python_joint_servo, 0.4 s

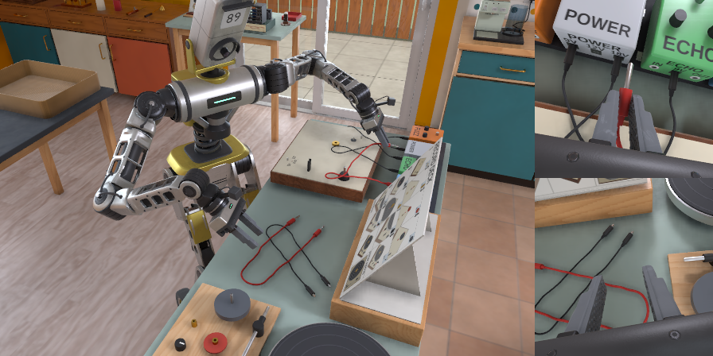R joints 42 41 -34 110 -119 70 0, 526 -138 160, 52 50 -69, 69 -72 0, 41. L joints 105 123 -113 125 -126 62 48, 288 551 104, 44 33 -84, 61 -79 1, 13. Torso joints 392. Base. Camera 1273 -551 948, -70 42 -58, 52 85 -1
right.servo_j([0.725, 0.720, -0.590, 1.913, -2.076, 1.228, -0.005])
right.gripper.move(0.041)
left.servo_j([1.828, 2.152, -1.965, 2.181, -2.203, 1.082, 0.838])
left.gripper.move(0.013)
torso.move(0.392)
base.move(0.000, 0.000, 0.000)

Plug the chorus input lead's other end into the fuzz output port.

right.servo_j([0.725, 0.719, -0.590, 1.913, -2.077, 1.228, -0.004])
left.servo_j([1.784, 2.275, -1.881, 1.950, -1.979, 0.940, 0.423])
left.gripper.move(0.000)
